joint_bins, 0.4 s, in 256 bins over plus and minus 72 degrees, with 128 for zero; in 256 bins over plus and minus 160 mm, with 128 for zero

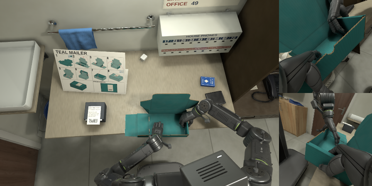R joints 39 38 -67 81 97 -67 -55, 388 -114 822, -37 1 -93, 3 100 0, 4, tips 18 31 103, 17 47 103, 4 48 103, -10 47 101, -24 49 92. L joints 6 30 -55 115 2 -66 52, 344 45 806, -11 -10 -99, -97 24 8, 81, tips 10 31 88, 17 -110 90, 3 -113 90, -11 -111 88, -26 -105 70. Torso joints 815. Base. Camera 110 182 2052, 39 -2 -92, -7 -100 -1

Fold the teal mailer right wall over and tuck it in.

128 128 128 128 128 128 128 0 127 125 130 128 129 128 128 129 128 128 128 128 128 128 128 128 128 128 128 128 128 128 255 131 128 128 128 128 128 128 129 128 128 128 128 128 128 128 128 128 128 128
